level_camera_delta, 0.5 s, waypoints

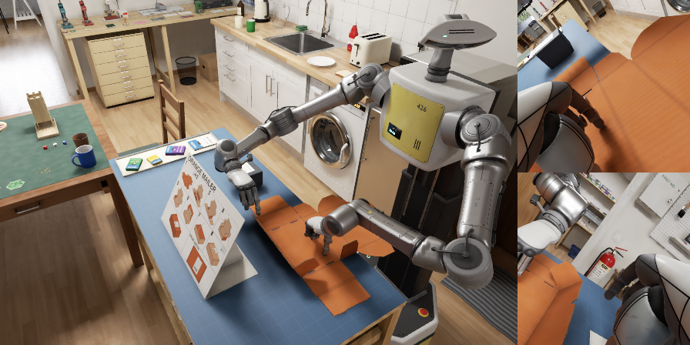R -29 856 958, 20 88 -42, 39 -47 -80, 54, tips 11 3 134, 16 99 135, 7 47 80, -11 43 71. L 202 974 907, -1 100 0, 47 1 -88, 52, tips 11 -4 134, 17 -97 136, 7 -47 77, -11 -44 69. Base. Camera 992, -1 59 81, 100 1 0

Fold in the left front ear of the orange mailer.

R500548501500500500501t500501500i500500500m500500500r500500500 L501515498499500499483t500496500i500503500m500500495r500499495
